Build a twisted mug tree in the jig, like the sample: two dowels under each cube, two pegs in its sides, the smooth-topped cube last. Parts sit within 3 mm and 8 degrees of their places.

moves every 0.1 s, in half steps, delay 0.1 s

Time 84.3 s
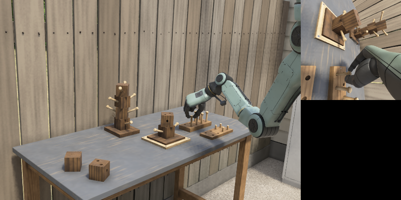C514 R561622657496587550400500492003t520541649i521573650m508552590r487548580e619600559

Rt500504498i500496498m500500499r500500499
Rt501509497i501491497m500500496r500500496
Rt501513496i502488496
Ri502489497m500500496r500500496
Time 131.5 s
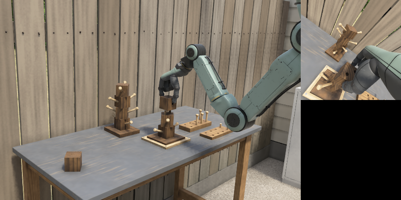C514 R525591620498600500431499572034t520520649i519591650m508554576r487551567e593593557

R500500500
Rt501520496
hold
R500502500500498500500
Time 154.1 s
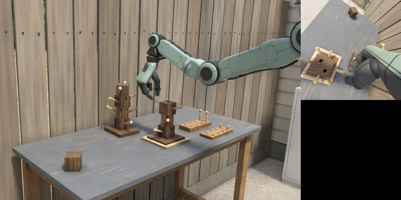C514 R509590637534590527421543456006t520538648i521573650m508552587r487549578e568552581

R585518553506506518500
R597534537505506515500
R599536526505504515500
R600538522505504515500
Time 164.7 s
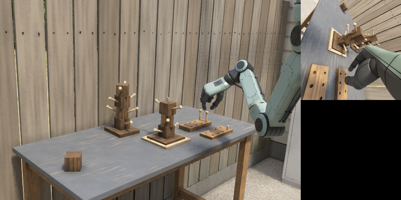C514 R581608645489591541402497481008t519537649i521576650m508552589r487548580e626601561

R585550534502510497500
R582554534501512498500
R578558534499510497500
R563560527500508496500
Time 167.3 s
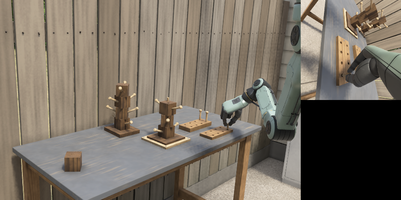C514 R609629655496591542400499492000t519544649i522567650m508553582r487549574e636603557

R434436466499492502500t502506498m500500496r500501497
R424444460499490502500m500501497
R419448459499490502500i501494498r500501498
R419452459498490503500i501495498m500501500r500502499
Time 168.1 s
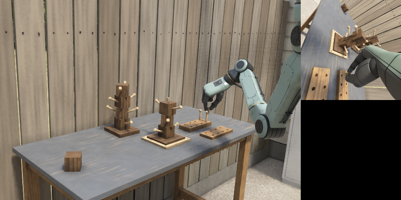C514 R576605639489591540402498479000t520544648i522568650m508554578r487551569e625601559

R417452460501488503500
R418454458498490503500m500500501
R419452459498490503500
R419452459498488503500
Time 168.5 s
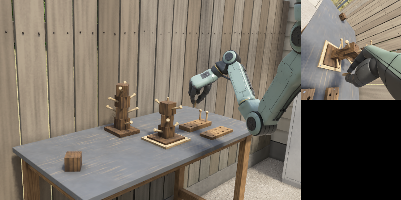C514 R557594630485591539404496472000t520543649i522568650m508554578r487551570e616599562

R417454460498488503500
R415460459498490503500
R415472459499490502500
R420488462501490503500
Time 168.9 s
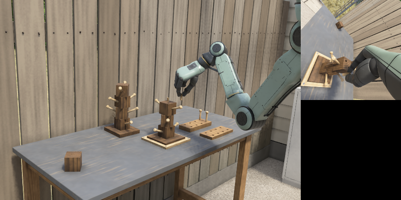C514 R538584621480591536407494464000t520543649i522568650m508554579r487551570e605594565

R444508472500492504500
R472522485
R490518496
hold
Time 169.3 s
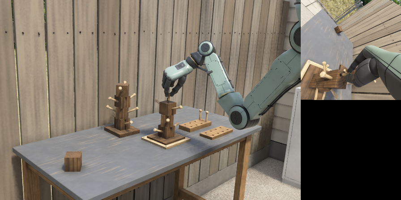C514 R525584615477591535409493459000t520543649i522568650m508554579r487551570e600593563

hold
hold
R500502500t502506498i500495499r500499500
R500504500502500497500
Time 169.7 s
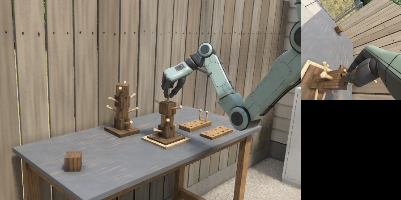C514 R525585615477591535409493459000t520543649i522568650m508554579r487551570e600594562

R500504500503500492500
R498504499
R498506499501500498500
R500506500
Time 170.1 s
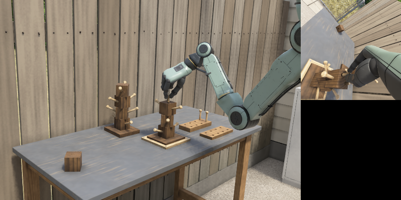C514 R525586615480591536409496459000t520544648i522568651m508554579r487550570e599593562

R502506501
R502506501
R500506500
R500506500
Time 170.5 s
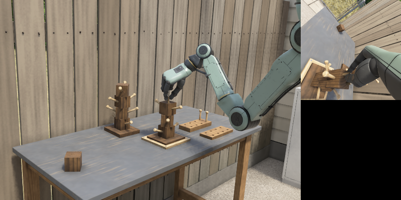C514 R525588615480591536409496459000t520544648i522568651m508554579r487550570e599594561

R500506500
R500506500
R500506500
R500504500
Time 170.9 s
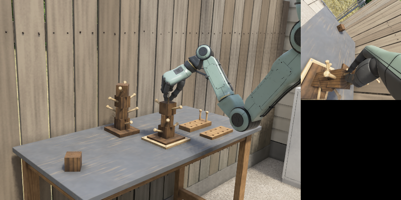C514 R525589615480591536409496459000t520544648i522568651m508554579r487550570e600595561

hold
hold
R500502500t500504499i501496499
Rt500501500i500498500
Rt500499500i500501500
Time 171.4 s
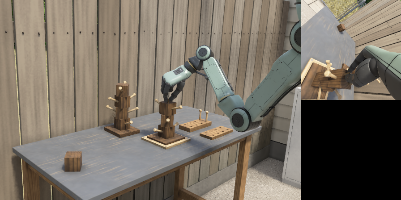C514 R525590615480591536409496459000t520544648i522569651m508554579r487550570e600595560

hold
Rt500499500
Ri500501500
Rt500497500i499503500
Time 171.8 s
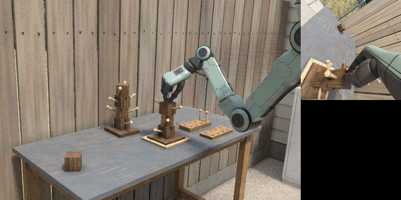C514 R525590615480591536409496459001t520542648i522570651m508554579r487550570e600595560

Rt500494500i499507500m500500502r500499503
Rm500498505r500499506
Rt500497500i500503499m500500504r500499507
Rm500500503r500499506
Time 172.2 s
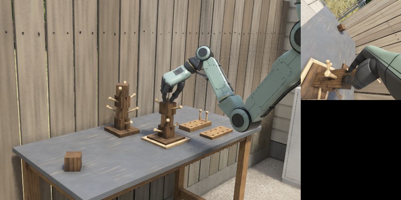C514 R525590615480591536409496459008t520537648i521575651m508553581r487549573e600595560

Rm500500503
Rm499500503r500500502
Rm499500503
Rm500500503r500500501
R499496497t500497500i499503500
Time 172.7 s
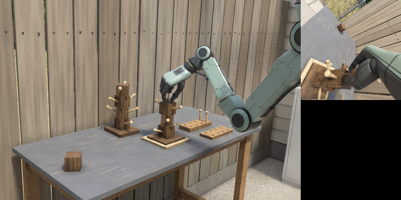C514 R525590615480591536409496459009t520536648i521576650m508553586r487549579e600595560

R498478496t500493500i499507500m500500502
R489462488500502500500t500490500i499510500
R467458466498504499500t500489500i499511500
R446470443498508499500t500489500i499511500
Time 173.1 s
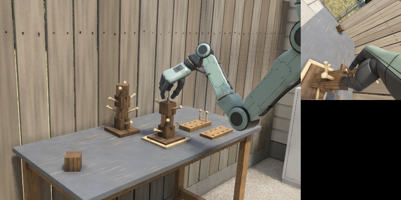C514 R524585614480591537409496459019t520530648i520582650m508553589r487548580e598593561

R431494433498508499500t500489500i500511500
R426516430498508499500t500489500i500510500
R426530433500508500500t500489500i500510500
R425534435500508500500
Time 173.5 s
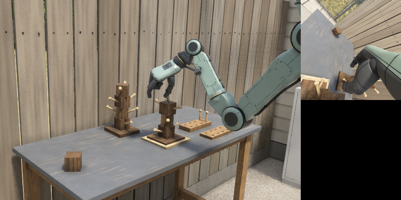C514 R510584600484592536406497465040t519516649i520597650m508553589r487548580e590593555

R425534435500508500500i500504500
R425534432500506500500
R423532434497506501500
R421530437497506501500
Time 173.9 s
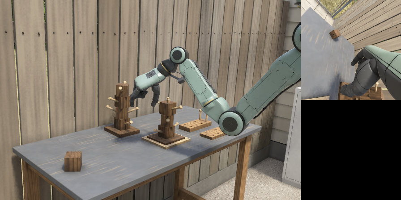C514 R493591585487592537404498471050t520509649i520603650m508553589r487548580e584594545

R421530437497506501500
R421530437499508502500
R424532436499508502500
R425534435499506502500
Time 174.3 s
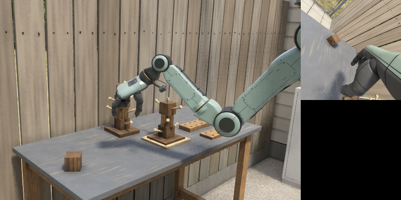C514 R476598571490593536403498476051t520508649i520604650m508553589r487548580e577591537

R424534436500506500500
R425534435498508499500
R425532435499508502500
R424532436499506502500
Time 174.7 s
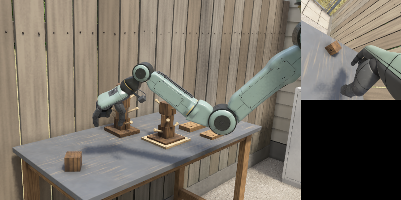C514 R459605557493593535402499482051t520508649i520604650m508553589r487548580e568587530

R421532437499506502500
R424532441497506501500
R436534451497506501500
R446534462499506502500
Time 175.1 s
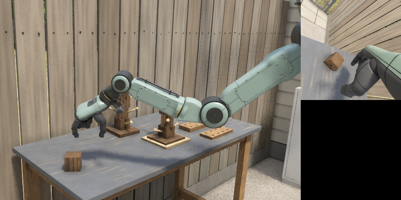C514 R442612543496594535401500487051t520508649i520604650m508553589r487548580e557577523

R455536467499504502500
R465536473
R476534482499502502500
R488520493
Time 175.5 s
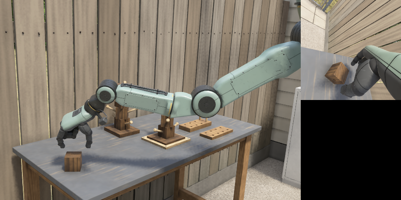C514 R432620535497594534400501491051t520508649i520604650m508553589r487548580e549567519

hold
hold
hold
hold
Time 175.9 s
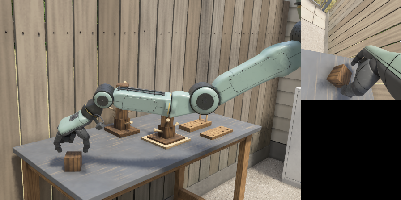C514 R431623534497594534400500492051t520508649i520604650m508553589r487548580e548565518

R499512502t500504500i500497500
R499524502t500507500i500494500
R499528502
R500528500t500505500i500495500
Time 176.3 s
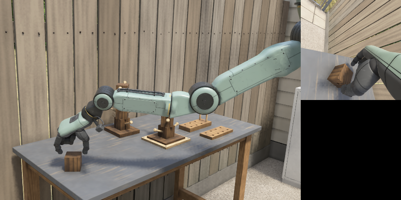C514 R430626534497594534400500492046t519512649i520601650m508553589r487548580e548565519

R502522501t500504500i500495500
R502516501t500504500i500495500
R500508500t500499500i500495500
Ri500495500
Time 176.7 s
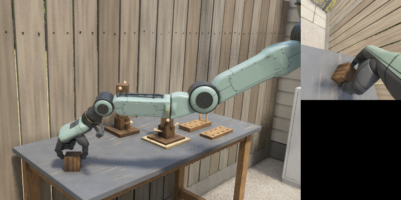C514 R430630534497594534400500492037t519517649i520594650m508553589r487548580e547564519

Rt500502500i500498500
Rt501511499i501492499m500500498r500500498
Rt501519498i502485498m500500496r500500496
Rt501519498i502482497
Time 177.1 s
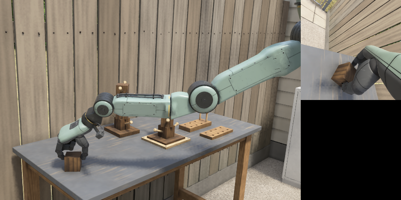C514 R430631534497594534400500492035t519517649i520591650m508553589r487548579e547564519

Rt501520497i502480496m500500496r500500496
Rm500500496r500500497
Rm500500496r500500497
Rm500500496r500501497
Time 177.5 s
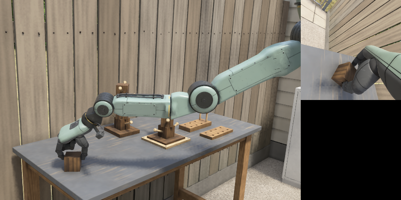C514 R430631534497594534400500491033t519519649i519590650m508553583r487549574e547564519

R502496501
R506480506m500500497r500501497
R512462515m500500497r500501497
R525452525
